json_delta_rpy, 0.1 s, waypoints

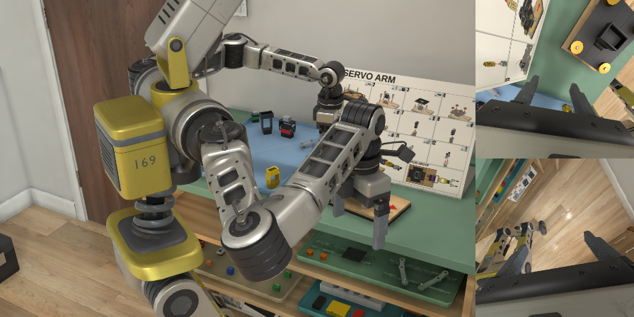R 220 -409 249, 0 0 -100, 0 -100 0, 110. L 508 104 116, 0 0 -100, -76 -65 0, 61. Base. Camera -348 -1146 876, 37 81 -46, 89 -44 -6

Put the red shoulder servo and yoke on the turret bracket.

{"right": {"position": {"x": 0.3, "y": 0.2, "z": 0.1}}, "left": {"position": {"x": 1.8, "y": 93.9, "z": -0.7}, "rotation": {"roll": 0.1, "pitch": 0.2, "yaw": 16.7}}}
